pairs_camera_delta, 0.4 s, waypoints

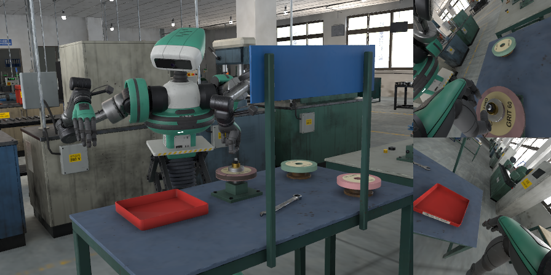R -404 10 1455, 5 98 17, 32 14 -93, 96, tips 15 -12 123, 21 106 124, 4 106 125, -13 107 122, -28 104 102. L 102 60 1505, 3 98 17, -30 17 -94, 15, tips 17 -25 106, 17 -69 107, 6 -43 74, -10 -40 66, -21 -39 59. Base. Camera 475, -4 -98 -17

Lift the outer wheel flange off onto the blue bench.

R: position x=+0 y=+0 z=+0 rotation rx=+0.1 ry=+0.3 rz=+0.8 | L: position x=-1 y=+33 z=+7 rotation rx=-0.2 ry=+0.0 rz=+0.4 grip=+1 thumb thumb_x=+1 thumb_y=+0 thumb_z=+1 index index_x=-1 index_y=+0 index_z=+0 middle middle_x=+0 middle_y=+0 middle_z=+0 ring ring_x=+0 ring_y=+0 ring_z=-1 little little_x=+0 little_y=+0 little_z=+0 | base forward=+0 left=+0 turn_left=+0.0
